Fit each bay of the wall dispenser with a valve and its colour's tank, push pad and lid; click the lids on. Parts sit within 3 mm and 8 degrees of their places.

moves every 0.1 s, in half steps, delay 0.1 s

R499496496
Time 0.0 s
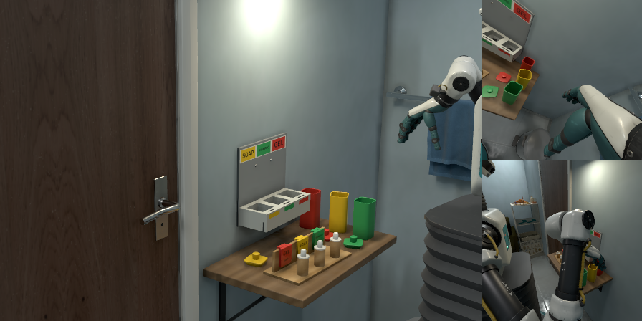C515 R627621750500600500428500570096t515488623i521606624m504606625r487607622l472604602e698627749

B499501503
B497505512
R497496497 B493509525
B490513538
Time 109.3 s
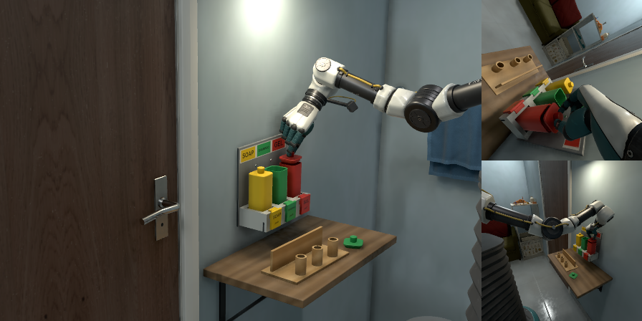C515 R536625738466593513458498409004t516534623i516561625m507545563r490543556l478542551e621587705

hold
hold
R506498497499502499500
R506504497499504499500
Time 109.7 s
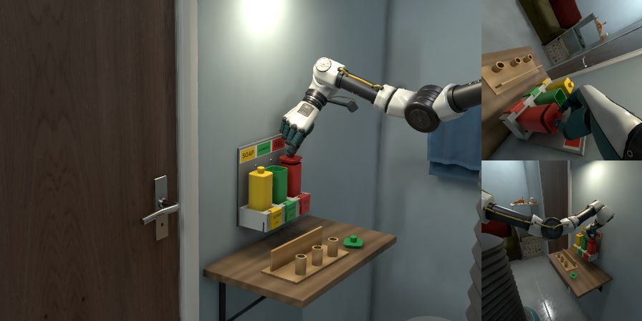C515 R537625738466593513458498409004t516534623i516561625m507545563r490543556l478542551e621587705

R506508497
R503512497499502501500
R503514497
R501518496
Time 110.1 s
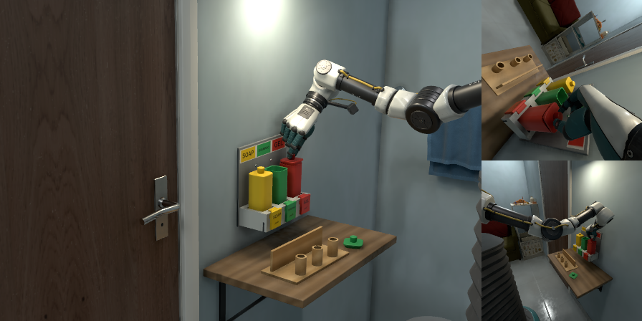C515 R537628738467594513456496410004t517534623i516561625m507545563r490543556l478542551e622588705

R504520496
R504528496
R503528497500500497500
R501524496t506539477
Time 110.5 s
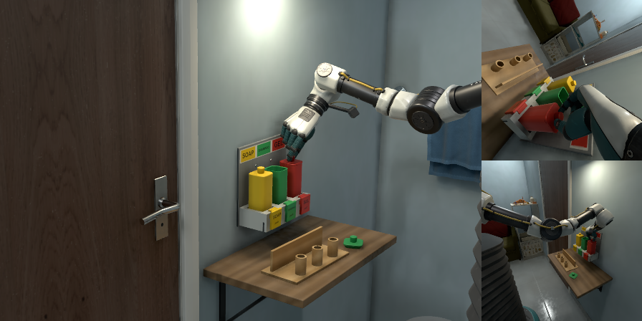C515 R537629738465593513456496410003t515535623i515562625m507545563r490543556l478542551e622588704

R501514496
R501502496
R501492496
R501484496
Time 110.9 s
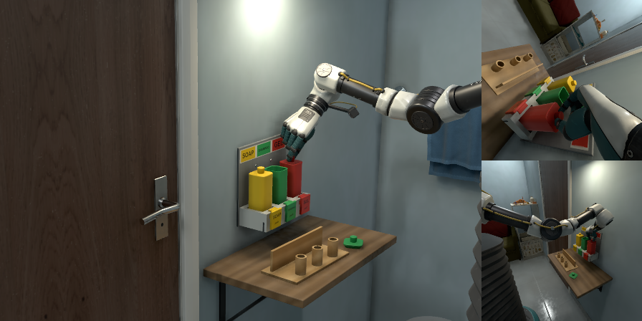C515 R537628738466593513456496410003t515536623i515563625m507545563r490543556l478542551e622588705

hold
R504486496
hold
hold
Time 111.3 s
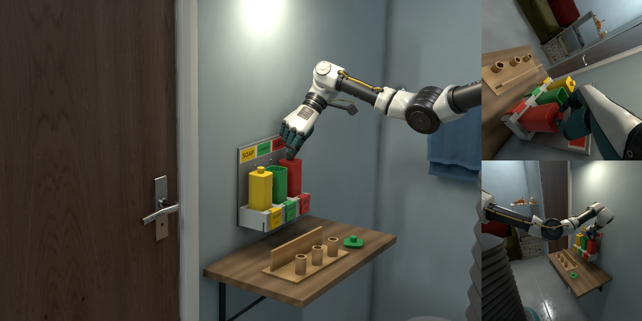C515 R537627738467594513456497410003t515536623i515563625m507545563r490543556l478542551e622588705

hold
R503502497t502521492i504476491
R501506496t499500500i500499500
R501504496t500498500i500502500
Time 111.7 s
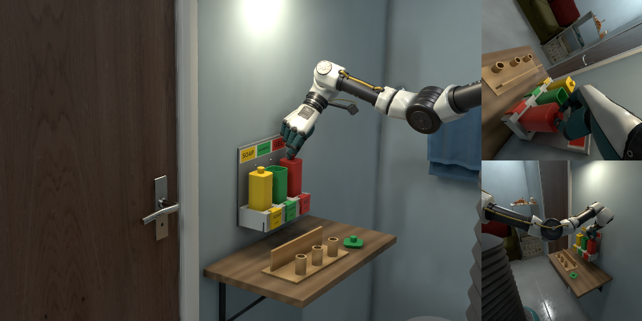C515 R537627738467594513456497410003t515535623i515563625m507545563r490543556l478542551e622588705

R503496497t500497500i500504500
R504480496500498500500t500490500i500508500m500500502r500499502l500499501
R509468494500496500500t500489501i500508500m500497504r501497503l501497503
R524476491500490500500t500492501i500503500m500500506r500499505l501498505
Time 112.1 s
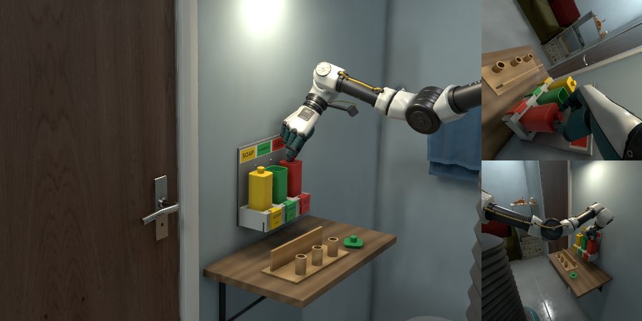C515 R537626738467594512457497410015t515528623i515570626m507544564r490542557l478541552e622587705

R544500482501484499500t500497501m500500506r500499503
R566526473501482499500m499500506r500501505
R581550466501482499500m499500505l500500502
R584566463501482499500m500500502
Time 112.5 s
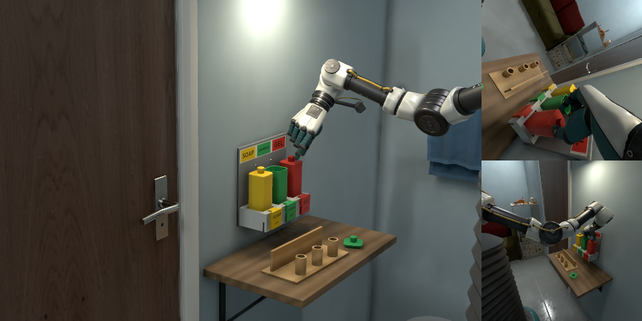C515 R547629734467594510467498406020t515522624i515571626m506543572r490541562l479539556e637593711

R578576463500482500500m500501502r500500502l500500502
R574582465500484500500m500500501
R570584466499484499500r500499501l501500502
R570586466500484497500r500499501
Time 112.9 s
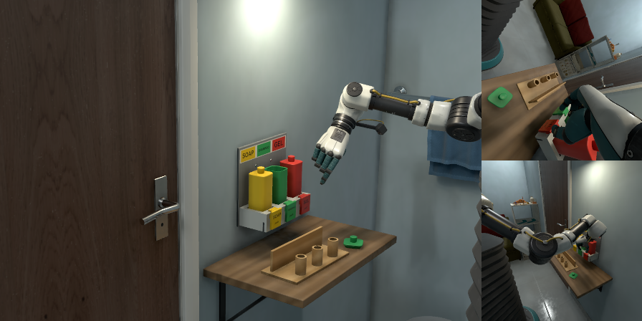C515 R563645727466594507478499402020t515522625i515571626m506543574r490541565l478539558e654596714

R568586467501484499500
R566586467501484499500
R559586471501484499500
R539576479500486500500
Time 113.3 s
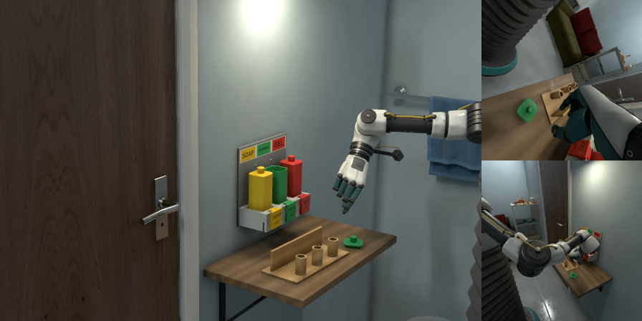C515 R577664720466594503490500401020t515522625i515571626m506543574r490541566l479539559e664600712

R520560489500490500500
R506532494501494499500
hold
hold
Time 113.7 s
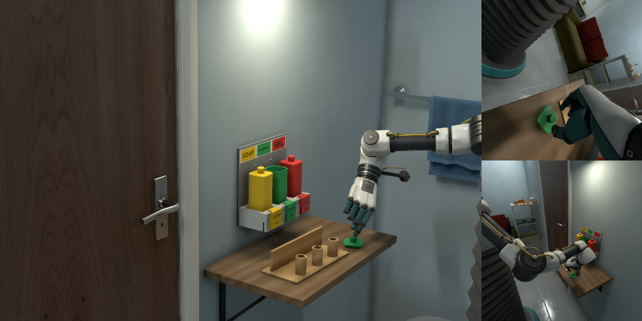C515 R581675719466594501496500400020t515522625i515571626m506543574r490541566l479539559e662605709

hold
hold
R499496499
R497496500
R497498500
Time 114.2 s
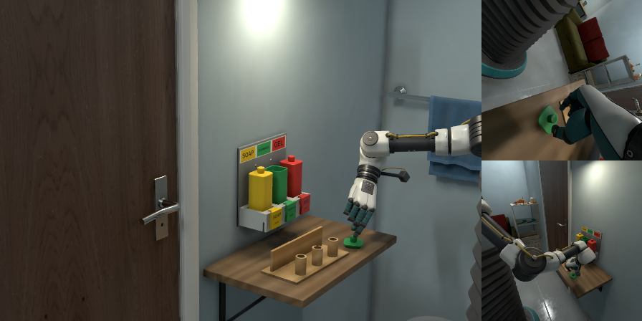C515 R581675719466594502496500400020t515522625i515571626m506543574r490541566l479539559e662605709

hold
hold
R500496497
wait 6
R500506497t500506500i500495500
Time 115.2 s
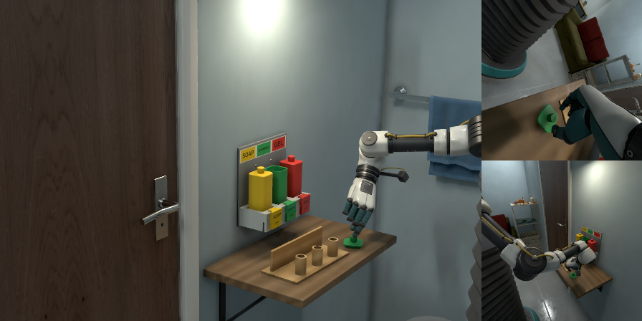C515 R580675719466594502496500400020t515522625i515571626m506543574r490541566l479539559e661605708

R500516497499500501500
R500520497t500505500i500494500
R501518499t500505500i500494500
R501510499t500504500i500494500
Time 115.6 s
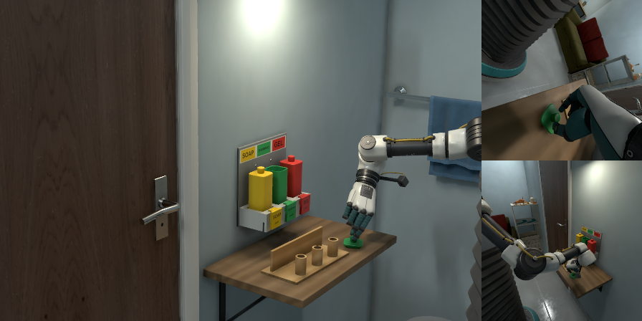C515 R580679719466594501496500400010t515529625i515565626m506543574r490541566l479539559e659607706

Rt500505500i500494500
Rt500501499i500498499
Rt502517494i503482493m500500499r500500499l500500499
Rt504534484i507467483m500500497r500500497l500500497
R500492497t506544475i509459474
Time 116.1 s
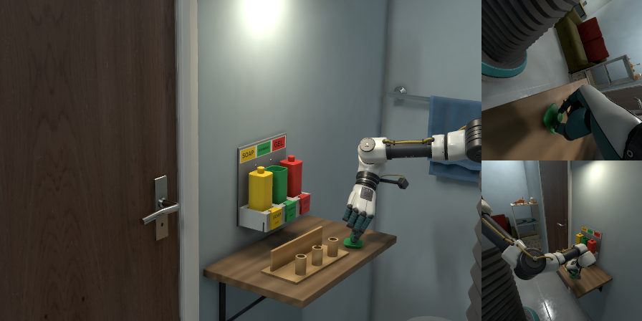C515 R580680719466594501496500400006t515531624i515561625m506543574r490541566l479539559e659607706

R497470497500502500500t506543476m500500497r500500497l501500497
R492444497500504500500m500500497r500500497
R477422500500508500500t506541477m500500497l501501498
R460408499500512500500m500500497r500500497l500500498
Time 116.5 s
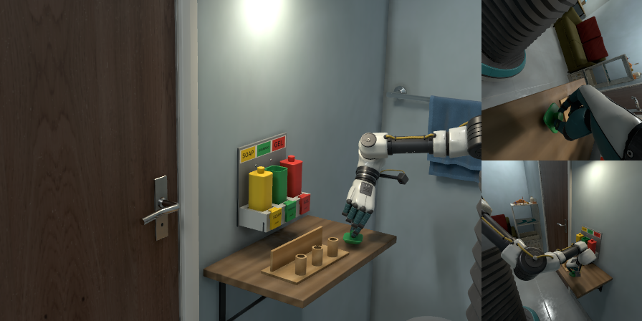C515 R579675719466594501495500400003t515534623i516561625m506544570r490540562l479539556e661605708

R446404499500512500500
R438408499500512500500m500500497r500501497l500500498
R434410500497512500500
R434414500497512500500m500500497r499501498l500501498
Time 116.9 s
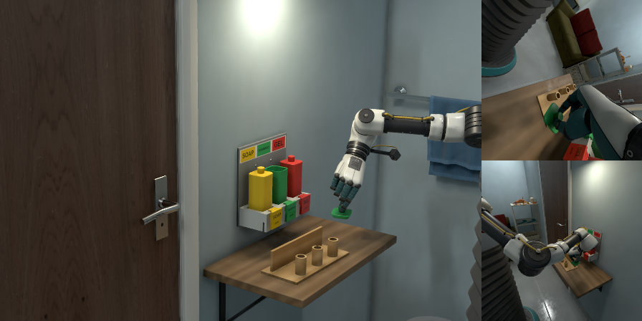C515 R567654719466594504485500401003t515534623i516561625m506544566r491541558l479539553e656599712

R434414500500512500500
R435414499500512500500
R431414500500512500500i509458473m500501498r500501499l500501499
R429420502499512501500
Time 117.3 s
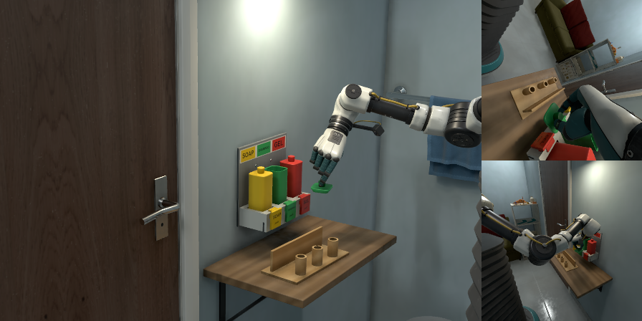C515 R553636720467594506477498403003t515534623i516561625m506544564r490541557l478540551e642598709

R421428504500514503500
R414442505501516501500
R412464507500516500500
R419484508500516500500
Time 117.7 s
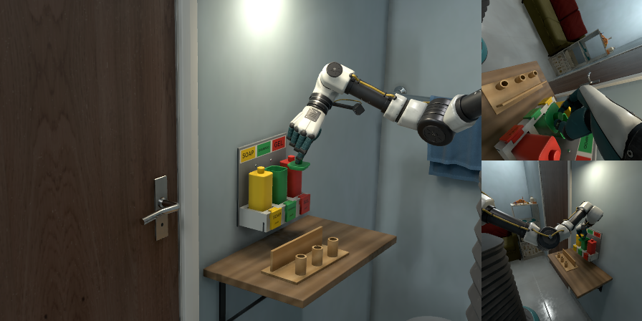C515 R538624721467594509468498405004t515534623i516561625m506545562r490542556l478541551e626595703

R446502505501516501500
R473512501501512501500
R494512503
R501502499501502501500
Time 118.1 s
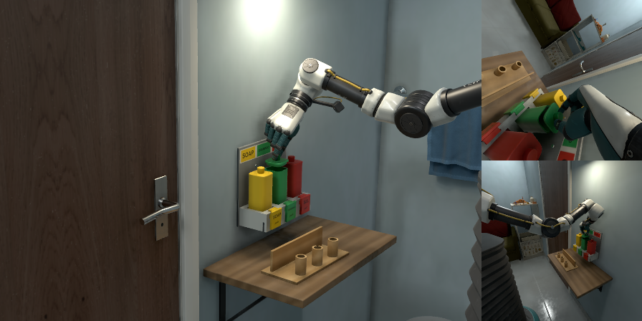C515 R525624723469594511458497409004t515534623i516561625m506545562r490542556l478541551e613588696

R503498497
hold
hold
hold
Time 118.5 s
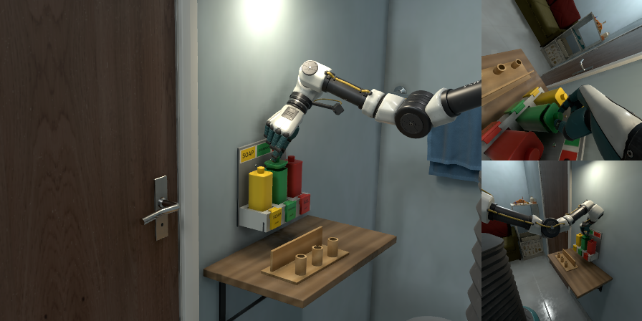C515 R526625723468594512458497409004t515534623i516561625m506545562r490542556l478541551e613589696

hold
R504494496t507540478r500501500l500501500
hold
R504496496
hold
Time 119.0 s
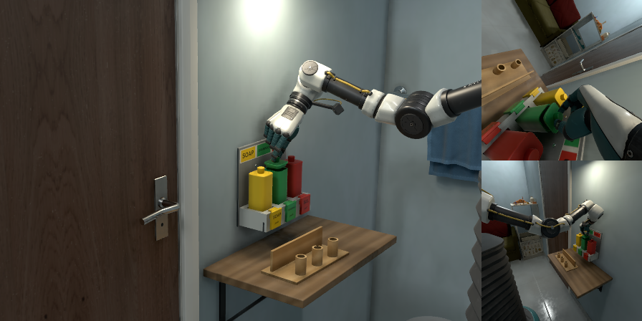C515 R526625723468594512458497409004t515534623i516561625m506545562r490543556l478542551e613589696

hold
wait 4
R504500499499500501500
R506506500496500501500
R506510500
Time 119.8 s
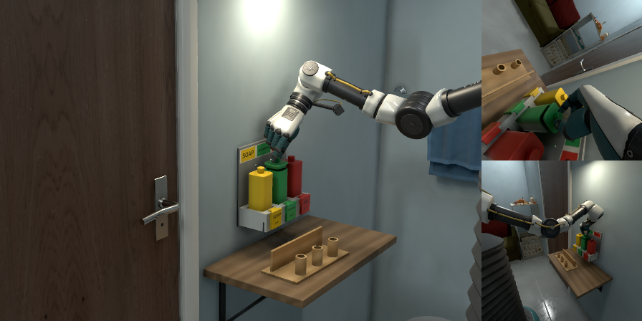C515 R526626723468594511458496409004t515534623i516561625m506545562r490543556l478542551e614589697

R503510500
R503514497
R501516496
R503520494
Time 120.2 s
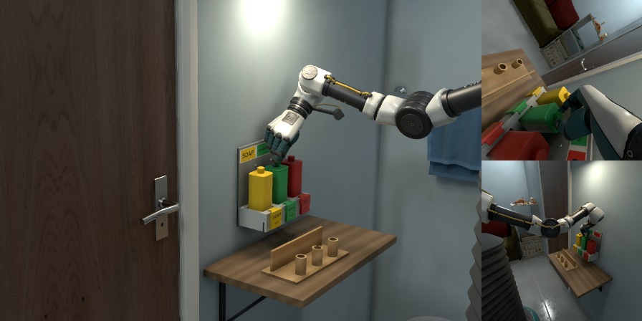C515 R526628723467594510458495409004t515534623i516561625m506545562r490543556l478542551e614589696

R504528496
R503528497
R501526496500498497500
R500514497
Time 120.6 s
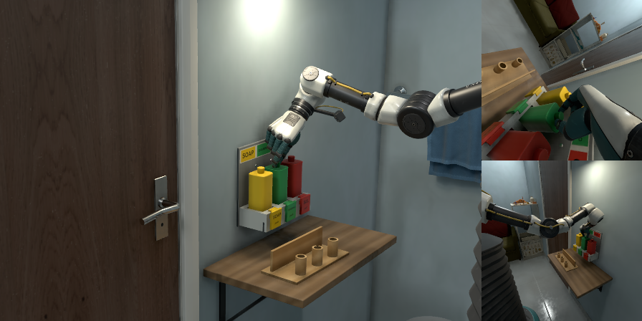C515 R526629723466593511458495409003t514535623i515562625m506545562r490543556l478542551e613589696

R501502496
R501492496
R501484496t506539477i509457474
R501484496
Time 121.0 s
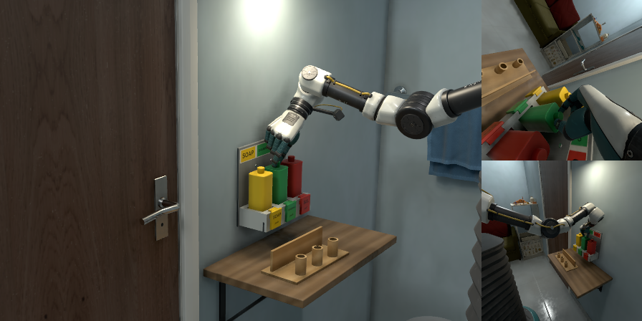C515 R526628723468594510459496409003t515535623i516562625m506545562r490543556l478542551e613589696

hold
hold
hold
hold
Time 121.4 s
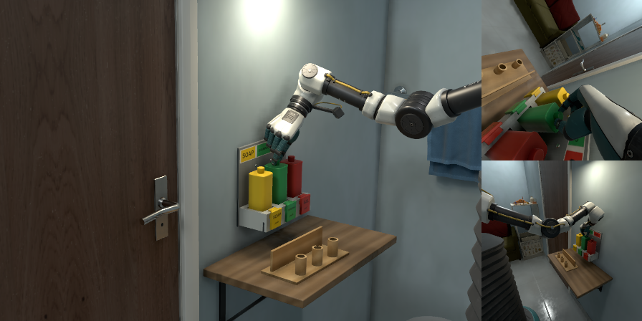C515 R526627723467594510459496409003t515536623i516562625m506545562r490543556l478542551e613589696

R503502497t503521491i504476490
R503506497t500499500i500499500
Rt500498500i499502500
R503494497t500497500i499505500
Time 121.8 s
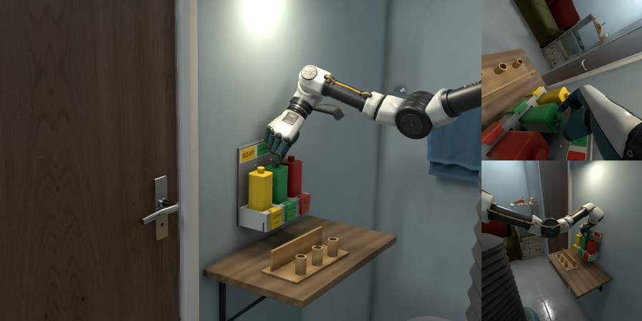C515 R526628723467594510459496409006t515533623i516563625m506545562r490543556l478542551e613589696

R504478496t500489500i500511500m500500502r500499502l500499501
R507458493t500475501i500523500m500499507r500500504l501497503
R523450483t500479501i499516500m500499509r500499504l500499503
R541448474t500488501m500499507r500497504l500500504
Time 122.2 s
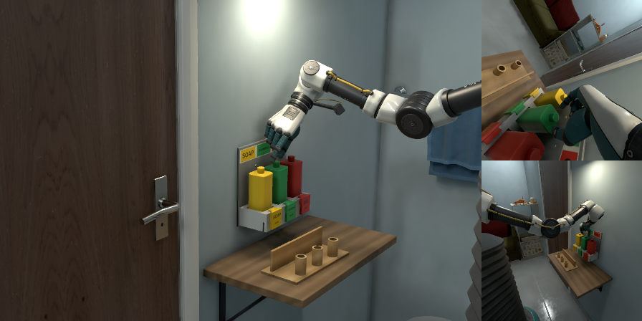C515 R526623722467594510459496409032t515516624i516581626m506544567r490542559l478540553e614589697

R557442464t500497500m500500505r500498504l501499505
R564434460r500499505l501500503
R557440461l500500502
R543452470l500500502
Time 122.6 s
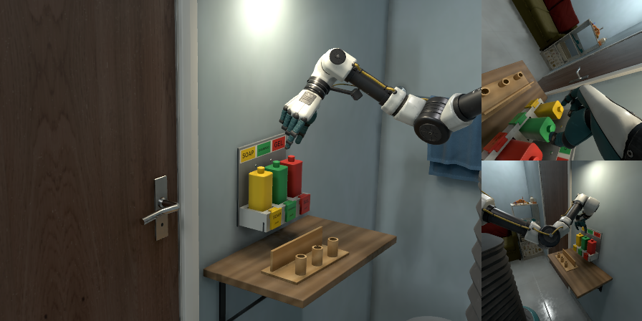C515 R539610715467594511458496409040t515509624i515584625m506544574r490540565l478540558e631594706

R522472482
hold
hold
hold
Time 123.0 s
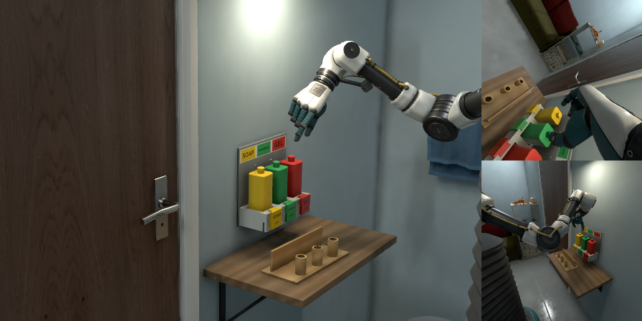C515 R542607713467594511459496409040t515509624i515584625m506544574r490540566l478540559e633594708

hold
hold
hold
hold
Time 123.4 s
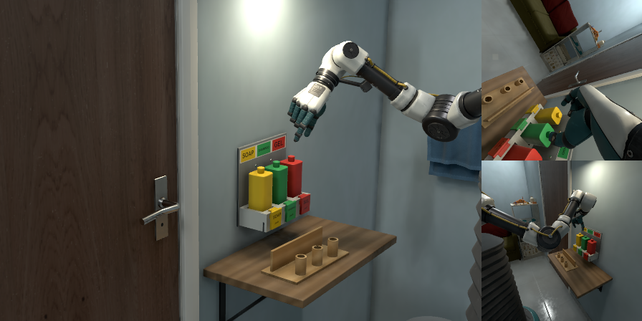C515 R542607713468594510459496409040t515509624i515584625m506544574r490540566l478540559e633594708

hold
hold
hold
hold
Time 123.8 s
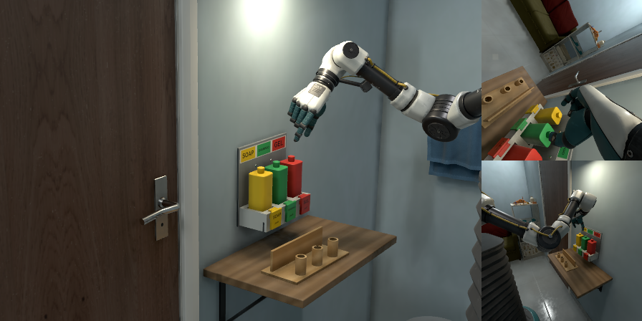C515 R542607713468594510459496409040t515509624i515584625m506544574r490540566l478540559e633594708

done
